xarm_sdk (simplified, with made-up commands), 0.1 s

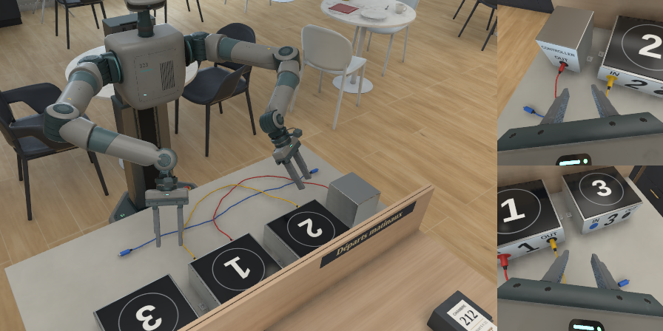R 811 -317 94, 51 -28 -82, -50 -87 -1, 56. L 820 233 94, 51 26 -82, 46 -89 1, 56. Base. Camera 1684 -680 1128, -63 47 -62, 58 81 3
right.set_servo_cartesian([811.5, -317.2, 94.2, -179.4, -35.3, -30.0])
right.set_gripper_position(372)
left.set_servo_cartesian([819.6, 233.4, 93.9, 179.5, -35.1, 27.7])
left.set_gripper_position(373)
base.move(0.0, 0.0, 0.0)

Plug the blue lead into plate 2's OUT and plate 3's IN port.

right.set_servo_cartesian([781.0, -345.3, 96.5, -180.0, -34.9, -41.7])
left.set_servo_cartesian([795.0, 270.9, 95.7, 180.0, -34.7, 39.4])
base.move(-0.3, 0.0, 0.0)
